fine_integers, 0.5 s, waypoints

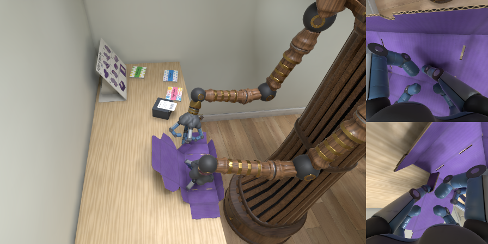R 666 -122 74, 30 43 -85, 4 88 47, 16, tips 0 -1 179, 35 0 132, 0 35 132, -34 0 132. L 613 66 16, -3 -34 -94, -65 72 -24, 8, tips 0 -7 175, 35 0 132, 0 -34 132, -34 0 132. Base. Camera 846 663 1107, -14 -67 -73, -99 16 5
66593,-12226,7407,1621,27670,6742,1588,0,-96,17928,3457,22,13198,18,3453,13238,-3410,15,13227,61262,6557,1615,10189,-27772,4771,827,0,-657,17497,3454,-35,13240,-13,-3444,13203,-3443,-19,13219,0,0,0

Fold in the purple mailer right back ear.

66303,-9057,7696,-1887,26801,6563,1362,0,111,17822,3466,22,13190,18,3420,13252,-3418,13,13219,61308,6457,1067,10218,-27765,4702,2461,0,886,18269,3462,-36,13232,-9,-3446,13235,-3478,-19,13202,-1,2,1
